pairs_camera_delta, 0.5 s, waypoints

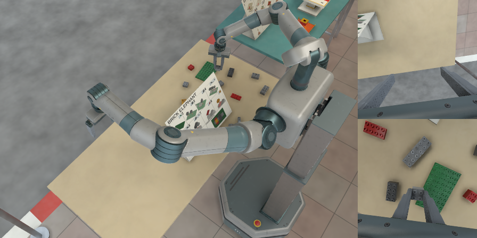R 253 -334 2103, 5 55 83, -96 -21 19, 31. L -324 20 1437, -12 42 90, -63 67 -40, 128. Base. Camera 1658, -4 -54 -84

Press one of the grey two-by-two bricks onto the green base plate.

R: position x=-40 y=-31 z=+51 rotation rx=+1.4 ry=+8.1 rz=+13.0 grip=-10 | L: position x=+0 y=+0 z=+0 | base forward=+0 left=+0 turn_left=+0.0
